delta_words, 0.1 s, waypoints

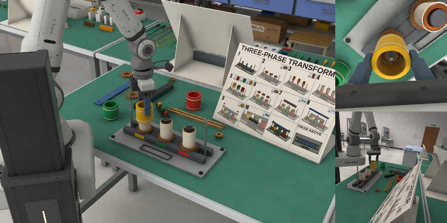R -80 697 1157, 0 100 0, 33 0 -94, 59. Base. Camera 1620, 0 52 85, 100 0 0

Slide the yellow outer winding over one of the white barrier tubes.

R down 33 open 15 B500500500
